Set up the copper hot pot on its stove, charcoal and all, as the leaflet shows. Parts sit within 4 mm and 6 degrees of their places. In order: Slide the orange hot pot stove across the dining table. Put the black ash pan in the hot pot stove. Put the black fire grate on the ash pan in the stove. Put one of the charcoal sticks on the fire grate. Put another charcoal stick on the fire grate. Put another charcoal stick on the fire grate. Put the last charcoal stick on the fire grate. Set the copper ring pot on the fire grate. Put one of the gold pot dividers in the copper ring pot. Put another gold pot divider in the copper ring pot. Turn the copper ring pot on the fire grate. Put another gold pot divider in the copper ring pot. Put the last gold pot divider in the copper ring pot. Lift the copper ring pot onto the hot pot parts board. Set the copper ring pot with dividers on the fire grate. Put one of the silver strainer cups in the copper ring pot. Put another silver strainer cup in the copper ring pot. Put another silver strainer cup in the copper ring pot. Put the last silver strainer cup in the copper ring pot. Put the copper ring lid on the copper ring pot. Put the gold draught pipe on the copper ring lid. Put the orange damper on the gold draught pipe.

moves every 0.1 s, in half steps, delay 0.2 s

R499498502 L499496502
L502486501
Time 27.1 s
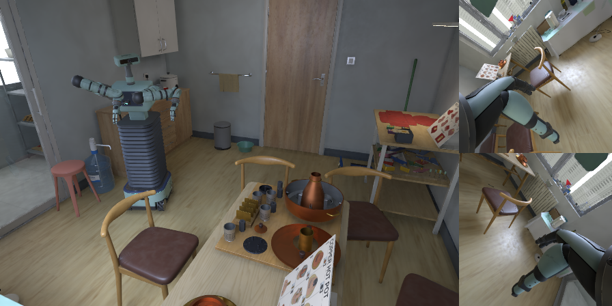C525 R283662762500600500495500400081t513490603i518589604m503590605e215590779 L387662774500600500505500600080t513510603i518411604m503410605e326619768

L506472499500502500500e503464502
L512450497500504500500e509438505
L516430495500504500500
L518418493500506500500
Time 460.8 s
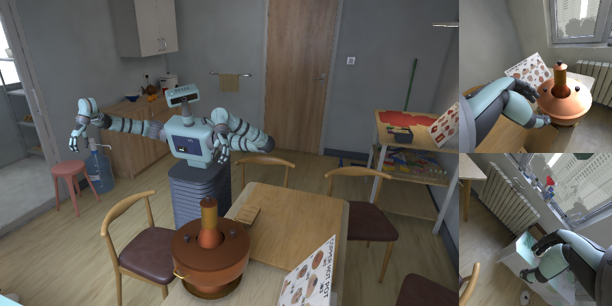C525 R321628553500600500462500407042t513512604i518566606m503566605e314622637 L482625513460585465437502578038t513486605i517435605m503435606e541632570

hold
hold
hold
hold
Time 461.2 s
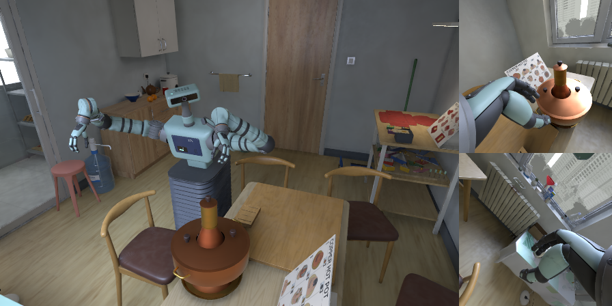C525 R321628553500600500462500407042t513512604i518566606m503566605e314622637 L482625512460585465437502578038t513486605i517435605m503435606e541632570

hold
hold
hold
hold
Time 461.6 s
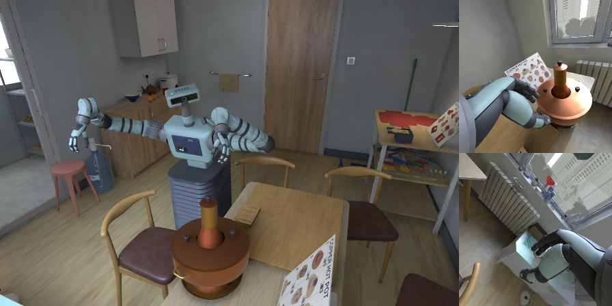C525 R321628553500600500462500407042t513512604i518566606m503566605e314622637 L482625512460585465437502578038t513486605i517435605m503435606e541632570

hold
hold
hold
hold
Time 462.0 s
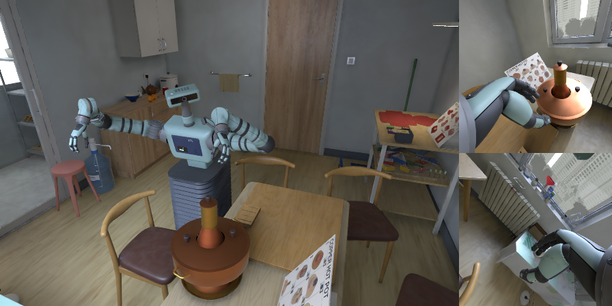C525 R321628553500600500462500407042t513512604i518566606m503566605e314622637 L482625512460585465437502578038t513486605i517435605m503435606e541632570

done
